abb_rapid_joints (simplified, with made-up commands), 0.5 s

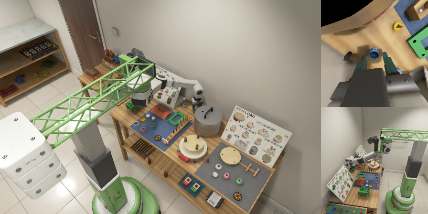R joints -28 69 101 62 -75 -71 85, 876 -83 850, 0 0 -100, -83 55 0, 49. Torso joints 527. Base. Camera -354 -835 2305, 51 49 -71, 67 -74 -4
MoveAbsJ [-28.5,69.0,100.5,62.4,-75.4,-71.2,85.4], v10, fine, tool0;
g_MoveTo 48.8;
Set_torso [526.6];
Set_base [0.0,0.0,0.0];

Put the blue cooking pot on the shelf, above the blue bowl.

MoveAbsJ [-27.1,66.7,100.4,58.6,-74.5,-69.4,87.7], v40, fine, tool0;
Set_base [0.1,-0.1,0.0];
